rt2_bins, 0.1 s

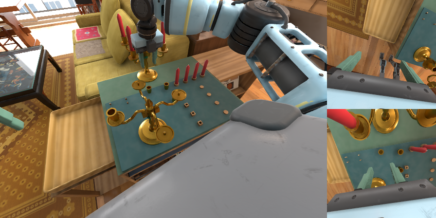R 643 -238 223, 12 1 -99, -5 -100 -2, 47. L 473 225 305, 0 0 -100, 0 -100 0, 110. Base. Head -32 54. Camera 197 -39 534, 50 -31 -81, -53 -85 0

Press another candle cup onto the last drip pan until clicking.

0 133 128 110 128 124 131 152 128 128 128 128 128 128 0 128 128 128 128 128
